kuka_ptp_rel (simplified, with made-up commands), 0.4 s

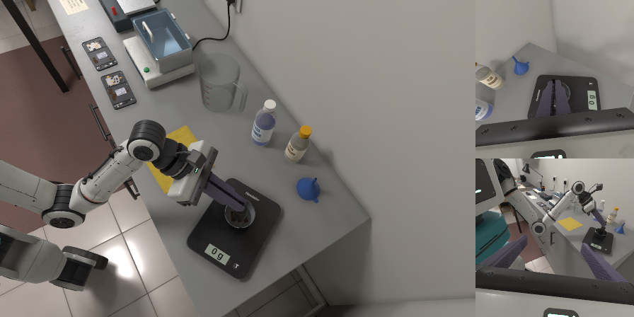R joints 49 34 -27 106 -67 86 -37, 392 -31 1105, -22 88 -41, 98 20 -10, 128. L joints 30 1 24 110 10 -94 156, 602 356 968, 75 -5 -66, -6 -100 0, 5. Torso joints 369. Camera 600 127 1636, -4 46 -89, 97 25 8

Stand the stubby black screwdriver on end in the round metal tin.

R: PTP_REL {A1 0.03, A2 0.02, A3 0.03, A4 -0.02, A5 0.05, A6 0.03, A7 0.01}
L: PTP_REL {A1 -1.00, A2 -1.99, A3 1.47, A4 -0.45, A5 -0.93, A6 1.84, A7 -2.21}
L: GRIP(0.0)
